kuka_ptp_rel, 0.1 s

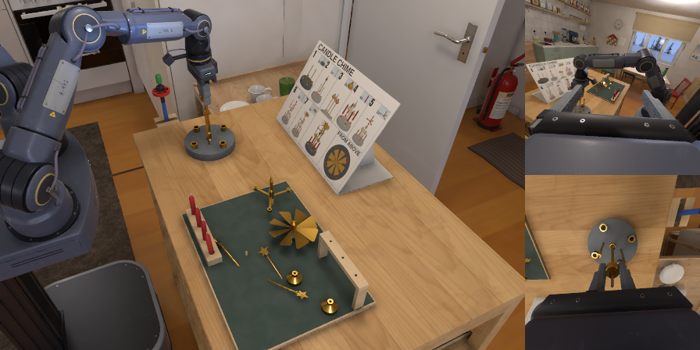R joints -51 67 -44 56 20 75 17, 546 48 177, 2 0 -100, -6 100 0, 23. L joints -41 -33 -68 101 37 93 92, 286 294 459, 36 -93 -9, -92 -37 13, 110. Torso joints 576. Base. Camera 260 -1010 827, 30 68 -66, 91 -42 -1

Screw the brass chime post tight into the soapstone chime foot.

R: PTP_REL {A1 -0.27, A2 0.65, A3 -1.88, A4 -0.23, A5 2.27, A6 0.79, A7 10.59}
R: GRIP(20.7)
